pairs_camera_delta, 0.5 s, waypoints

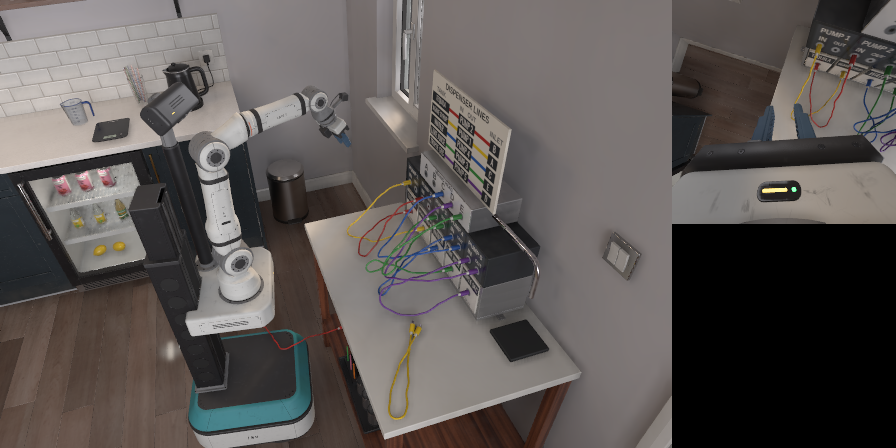R 29 -291 1674, 44 47 77, 62 46 -64, 28. Base. Camera 1997, -6 -78 -63

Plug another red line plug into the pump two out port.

position x=-150 y=-33 z=+136 rotation rx=-6.1 ry=-17.6 rz=-7.0 | base forward=+0 left=+0 turn_left=+0.0
